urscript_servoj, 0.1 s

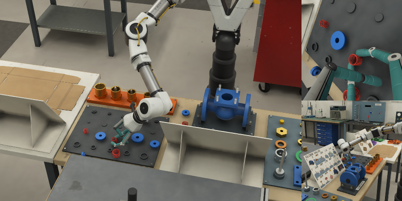R joints 73 30 -101 66 57 -94 -40, 662 -409 20, -5 -61 -79, 8 78 -62, 46, tips 0 54 154, 16 8 199, -16 8 199. Torso joints 387. Base. Camera 2001 115 1445, -74 -19 -65, -24 97 -2
servoj([1.2809, 0.5234, -1.7660, 1.1525, 0.9883, -1.6365, -0.7026])
rq_move(187)
set_thumb([0.000, 0.054, 0.154])
set_index([0.016, 0.008, 0.199])
set_middle([-0.016, 0.008, 0.199])
set_torso([0.387])
set_base([0.000, 0.000, 0.0000])

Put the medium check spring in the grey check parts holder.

servoj([1.2801, 0.5252, -1.7660, 1.1525, 0.9882, -1.6341, -0.7035])
rq_move(209)
set_thumb([0.000, 0.053, 0.154])
set_index([0.008, 0.007, 0.197])
set_middle([-0.007, 0.007, 0.197])
